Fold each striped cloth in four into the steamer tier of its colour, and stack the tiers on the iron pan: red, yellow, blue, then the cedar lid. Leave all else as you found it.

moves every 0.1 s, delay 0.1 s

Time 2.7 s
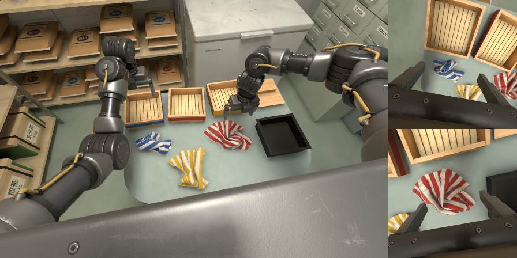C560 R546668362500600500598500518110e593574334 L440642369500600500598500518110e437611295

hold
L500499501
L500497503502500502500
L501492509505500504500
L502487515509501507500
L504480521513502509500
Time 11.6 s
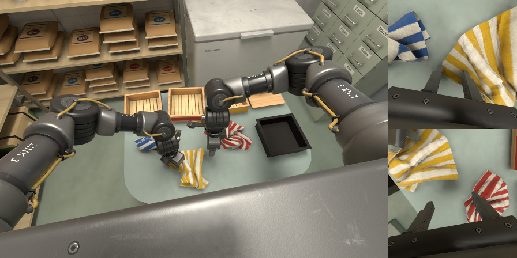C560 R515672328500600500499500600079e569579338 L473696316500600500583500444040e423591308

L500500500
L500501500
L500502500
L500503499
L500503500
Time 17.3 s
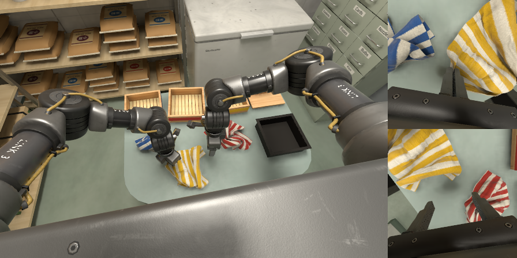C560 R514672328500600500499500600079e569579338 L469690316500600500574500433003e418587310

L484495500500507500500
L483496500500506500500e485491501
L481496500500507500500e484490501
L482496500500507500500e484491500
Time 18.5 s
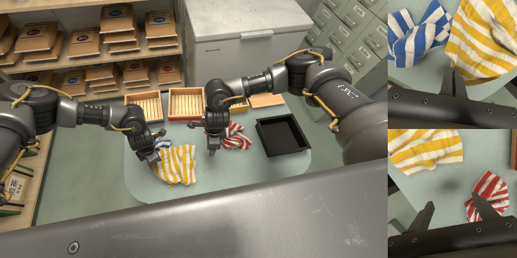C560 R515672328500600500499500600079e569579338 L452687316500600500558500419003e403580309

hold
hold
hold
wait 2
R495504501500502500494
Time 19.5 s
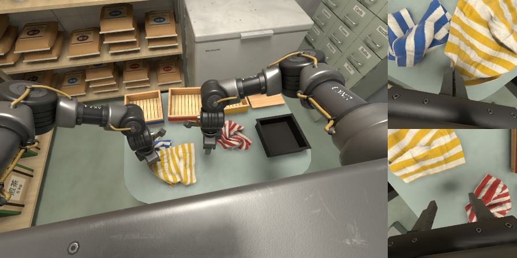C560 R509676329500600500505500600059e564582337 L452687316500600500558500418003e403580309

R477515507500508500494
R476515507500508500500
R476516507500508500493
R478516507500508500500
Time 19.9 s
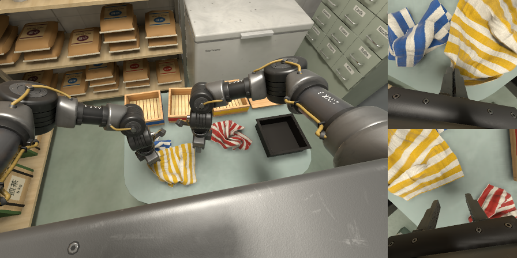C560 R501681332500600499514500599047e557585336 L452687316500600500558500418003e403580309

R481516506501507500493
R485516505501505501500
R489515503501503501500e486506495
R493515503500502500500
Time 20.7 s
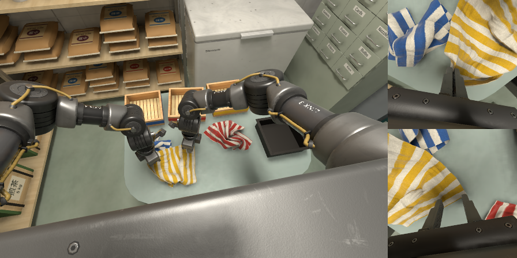C560 R493693334500600500524500597039e545593331 L452687316500600500558500418003e403580309

R498513500
R498510500500501500500
R499508500
R499504501
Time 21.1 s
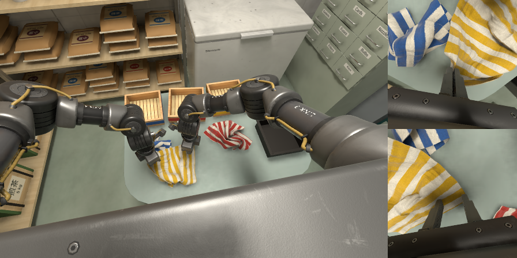C560 R492697335500600500525500597039e543595329 L452687316500600500558500418003e403580309

hold
hold
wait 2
R500501500
R500502500
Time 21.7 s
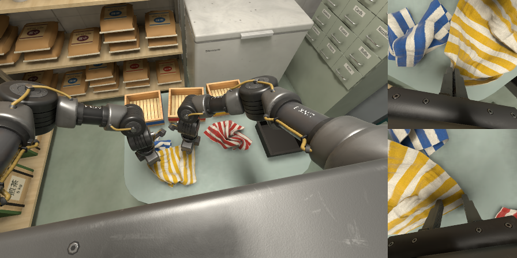C560 R492698335500600500525500597039e543595329 L452687316500600500558500418003e403580309

R500503499
R500503499
R500503500
R500503500
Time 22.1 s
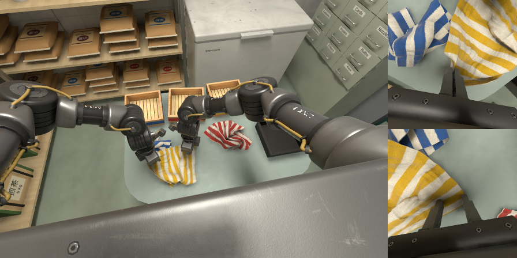C560 R492699335500600500525500597039e542596328 L452687316500600500558500418003e403580309

R500503500
hold
R500503500500500500490
R500503500500500500490
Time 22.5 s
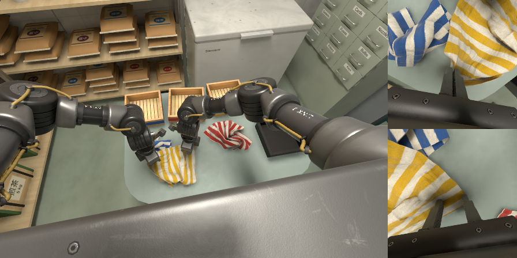C560 R492699335500600500525500597034e542596328 L452687316500600500558500418003e403580310

hold
R501503499500500500503
R501502499500500500495
R501502499499500500490
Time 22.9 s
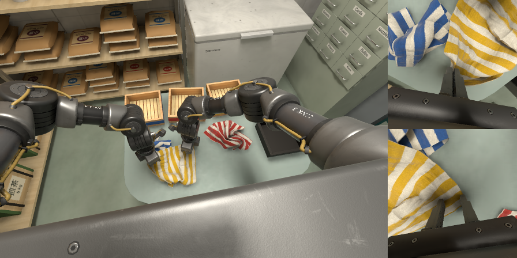C560 R492699335500600500525499597028e542596328 L452687316500600500558500418003e403580309

hold
R501503500500500500504
R501503500500500500496
hold
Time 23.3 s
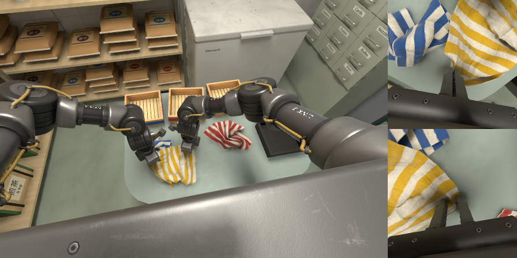C560 R492699335500600500525500597026e542596328 L452687316500600500558500418003e403580309

hold
R500502499
R500502499500500500490
R500502499500500500490
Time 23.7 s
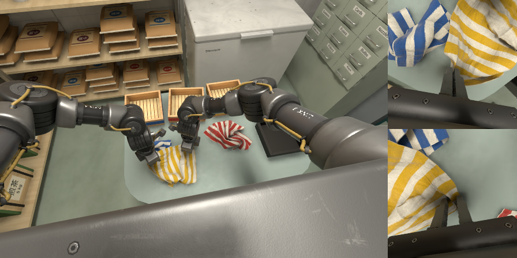C560 R492699335500600500525500597009e542596328 L452687316500600500558500418003e403580309

R501503499500500500504
hold
R501502499499500500497
hold
R501503500500500500493
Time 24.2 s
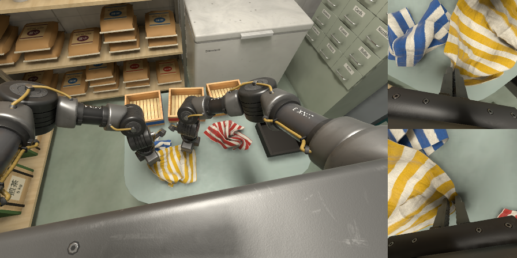C560 R492699335500600500525500597013e542596328 L452687316500600500558500418003e403580309

hold
hold
hold
R500502500
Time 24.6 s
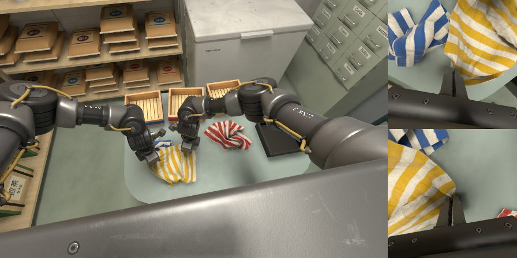C560 R492699335500600500525500597005e542596328 L452687316500600500558500418003e403580309

hold
hold
R501503499
hold
hold
R500502500
hold
hold
R501503499
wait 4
R500502500
hold
hold
R501503499
hold
hold
hold
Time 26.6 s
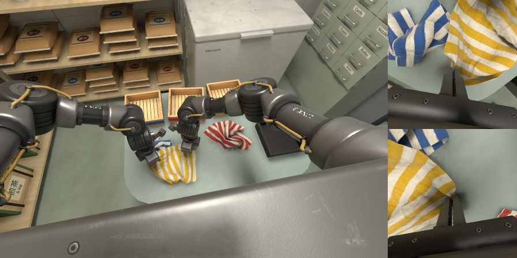C560 R492699335500600500525499597005e542596328 L452687316500600500558500418003e403580309

R500502500
hold
hold
R501503499
hold
hold
hold
hold
R500502500
hold
hold
R501503499
hold
hold
R500502500
hold
hold
R501503499
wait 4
R500502500
hold
hold
R501503499
hold
hold
R500502500
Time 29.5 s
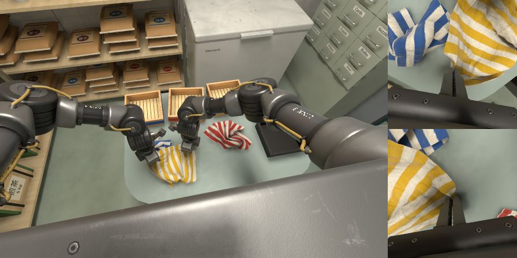C560 R492699335500600500525499597005e542596328 L452687316500600500558500418003e403580309

hold
hold
R501503499
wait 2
R501500499 L500499500
R502498498 L500498500
R502495498499500500500 L500497501
R503492497499500500495 L501496501
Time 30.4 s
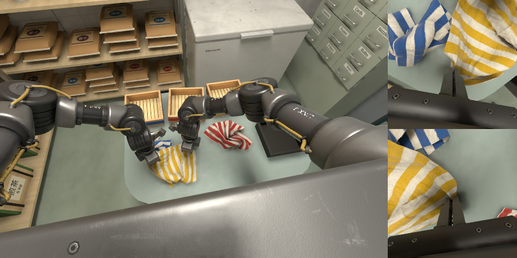C560 R492699334500600500525500597004e543596328 L452686316500600500558500418003e403580309

R503490497 L501495500
R503490496 L501495500
R503489497 L501495500
R504488497 L501494500
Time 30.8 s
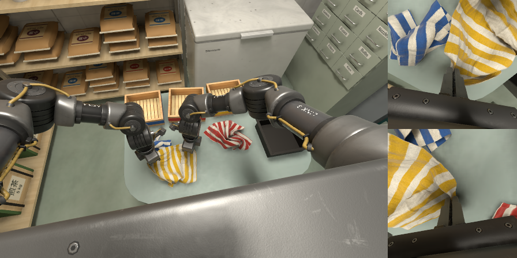C560 R493695333500600500525500597003e546594330 L452685316500600500558500418003e403579310

R504486498 L502492500
R504484497 L502490501
R505481497 L503487501
R506479497500499500500 L504484501
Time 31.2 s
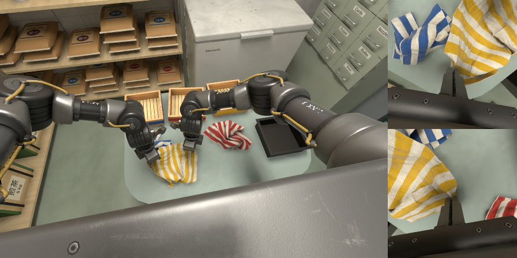C560 R495689332500600500525500597003e549592332 L453681316500600500558500418003e403577310

R508475498 L505481502
R508473498 L506479502
R508471498e511479511 L507476502e505481507
R509469499e508471514 L507474503
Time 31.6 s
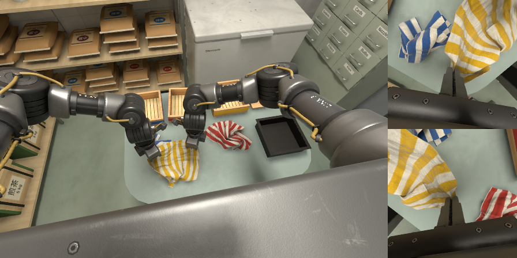C560 R498679331500600500524500597003e553586335 L455673317500600500558500419003e403572312

R510467498499499500500e507465515 L507472503500501500500
R510467498499499500500e506463514 L507472502
R510466498e506463512 L508471503
R510466498e505461511 L508471503499501501500
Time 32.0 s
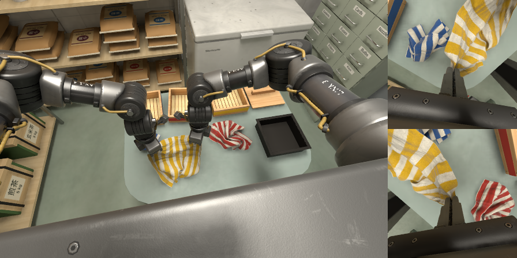C560 R502666331500600500523501597003e556573341 L458662318500600500557500418003e404563315

R509466498500499500500e507464509 L508470503
R510467498e505465507 L508470503500501500500
R510468499e505463506 L508472502
R509469499e507465505 L508473503500501500500
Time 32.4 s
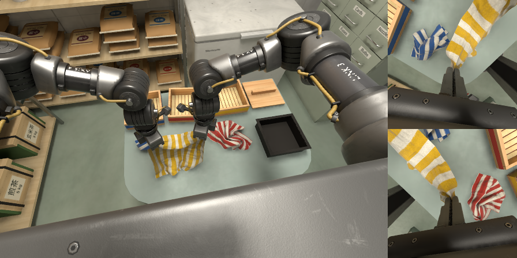C560 R505655330499600500523500597003e558562343 L460653319500600500557500418003e406557316

R508471499499499500500 L507475503
R508474498 L506476503
R507476499 L506479502e506476502
R506480499e503478500 L505481502e506473502
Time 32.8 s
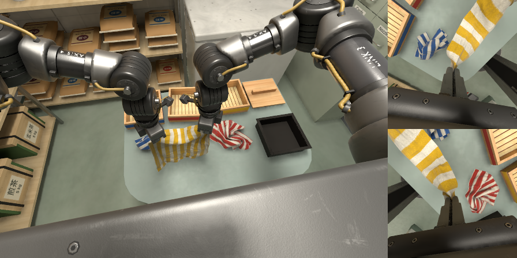C560 R508643330499600499522501598003e562549344 L463641320500600500556500417003e408547318

R504483500e500477500 L504485501500501500500e507477501
R504487499e499479499 L503488501
R502492499 L501494500
hold
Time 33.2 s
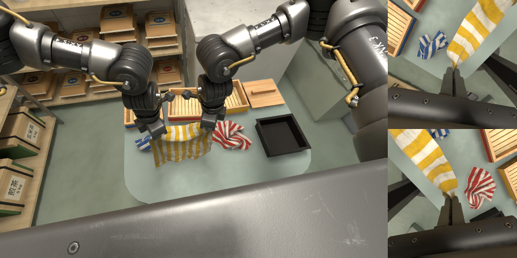C560 R510638330499600499522501598003e562542345 L464637321500600500555500417003e410541318

hold
hold
hold
hold
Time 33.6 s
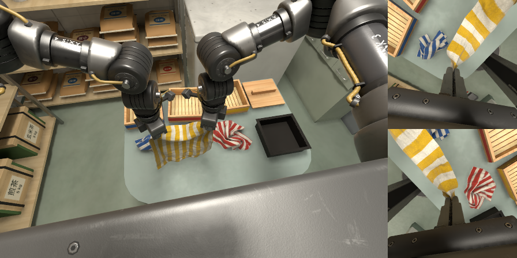C560 R510638329499600499522501598003e562542344 L464637321500600500555500417003e410541318

hold
hold
hold
hold
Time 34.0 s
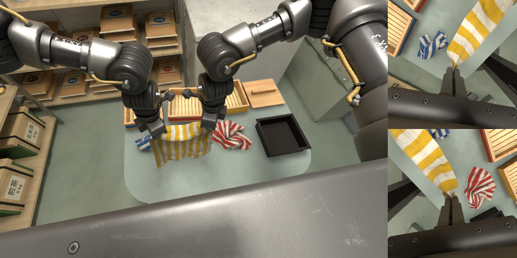C560 R510638329499600499522501598003e563542344 L464637321500600500555500417003e410541318

hold
hold
hold
hold
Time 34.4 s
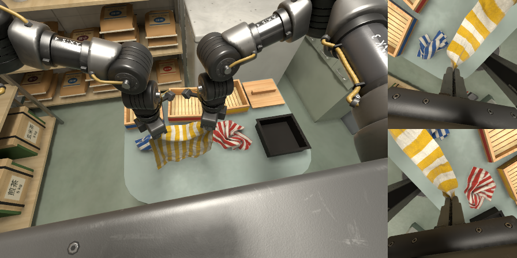C560 R510638329499600499522501598003e563542344 L464637321500600500555500417003e410541318

hold
hold
hold
hold
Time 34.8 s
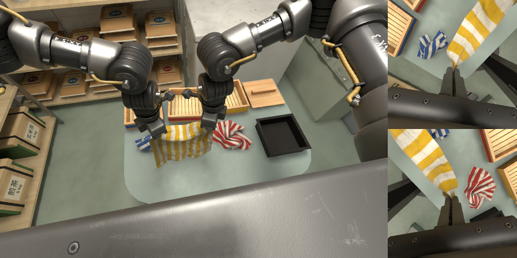C560 R510638329499600499522501598003e563542344 L464637321500600500555500417003e410541318

hold
hold
hold
hold
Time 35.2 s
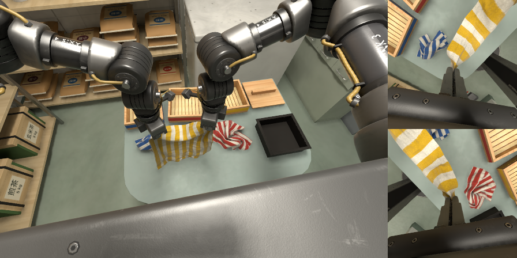C560 R510638329499600499522501598003e563542344 L464637321500600500555500417003e410541318

hold
hold
hold
R501502503 L501501503
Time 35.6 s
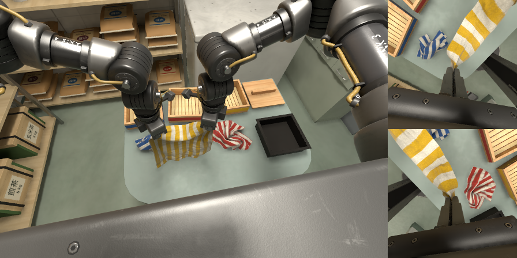C560 R510638329499600499522501598003e563542344 L464637321500600500555500417003e410541318

R503504506 L503503506
R505505509 L504506509
R506506511501499499500 L505507511
R506507512 L506508512
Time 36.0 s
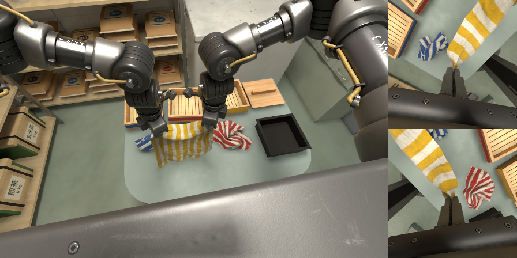C560 R511640332500600499522501598003e564543344 L466639324500600499555500417003e412543318

R506508512 L506508513
R506508513 L506509513
R506508513 L506509513
R505509512 L505510511
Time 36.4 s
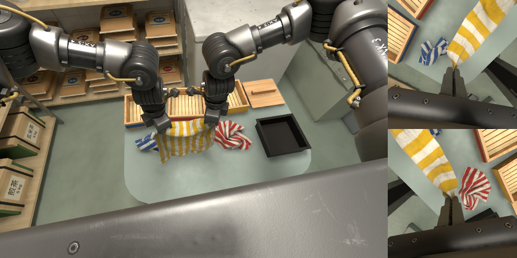C560 R513643337500600500521500598003e566545344 L468642329500600500555500417003e415545319

R505510510 L504510509
R503510507 L503510507
R502510504501500500500 L502510505
R501510501 L501511501
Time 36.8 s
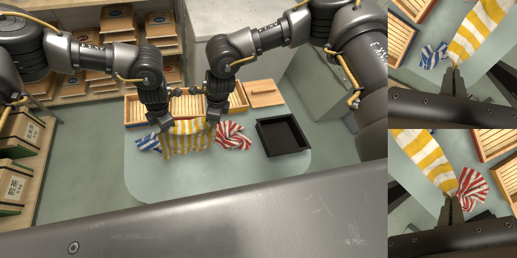C560 R515647340500600500521500598003e567548344 L469646332500600500555500417003e417548319

R501511498 L501512498
R501512495 L501513495
R501513493 L502513493
R501514491 L502514491
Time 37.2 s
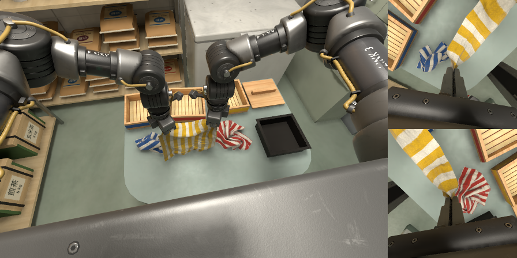C560 R515651339500600501521499598003e567551344 L470651331500600500555500417003e418552319

R502514490 L502514489
R502514489 L502513489
R502513489 L502513488e501508499
R502512488 L502512489e501507499
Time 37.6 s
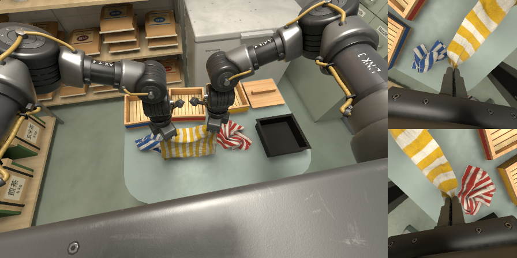C560 R516657335500600500521499598003e567556344 L470657327500600500555500417003e419557319

R503510488 L502510488e503506500
R503510486e498508499 L502510486
R503510485e498508499 L502510485
R503509484e499507499 L503509485
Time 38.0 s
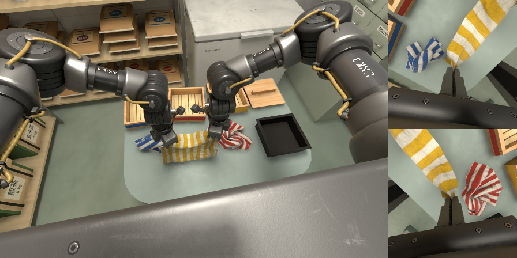C560 R517661330500600501521499598003e566559343 L471660322500600500555500417003e420559319

R503510484 L503510484
R503509485 L503509484
R503509485 L503510484
R503510484 L503510485
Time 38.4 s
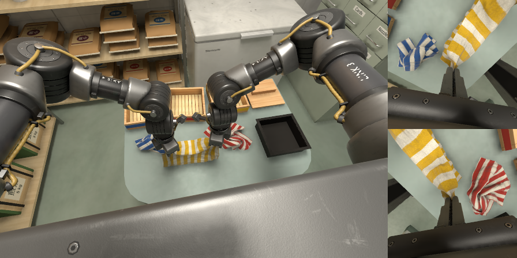C560 R518664324500600501521499598003e566563343 L472664316500600500555500417003e421563318

R503511484 L503510484
R503512483 L503511484
R503511484 L503512483
R503512483 L503513483
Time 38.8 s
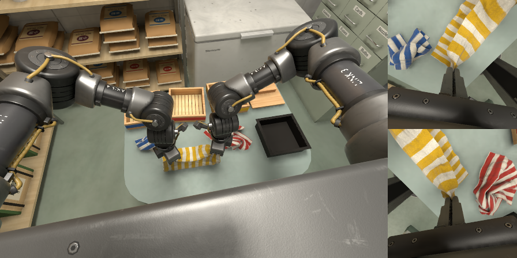C560 R519668318500600501521499598003e566568342 L473668310500600500555500417003e422567318

R503512483 L503512483
R503513483 L503512484
R503512483 L503512483
R503512484e497512497 L503512484
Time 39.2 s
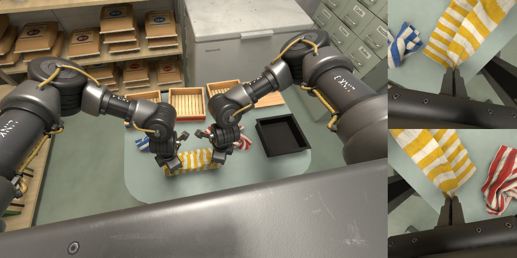C560 R520673312500600501521499598003e565573340 L475673304500600500555500417003e424573316

R503511485e497511497 L503511485
R503510487e497510497 L503510487
R502508489e499509497 L502508488
R502507490e499508497 L502507490
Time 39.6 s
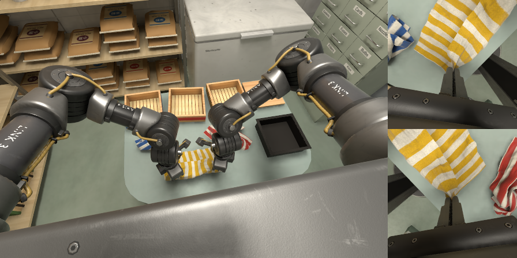C560 R521677307500600500521499598003e564577339 L476677298500600500555500417003e426577315

R501505493e499506498 L501505492
R501503495e499504499
L500501498
hold
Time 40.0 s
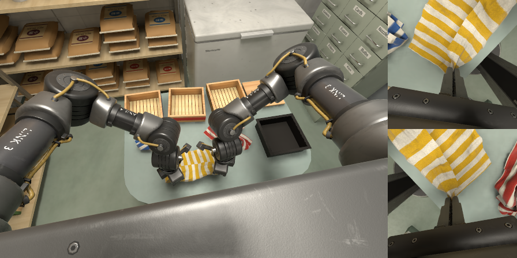C560 R522678305500600501521499598003e564579339 L476678296500600500555500417003e426578315

L500500500
hold
R500500500
hold
R499501501 L499501501
R498502503 L498502503
R496503506499499500500 L496503506
R495504508 L496504507500499500500
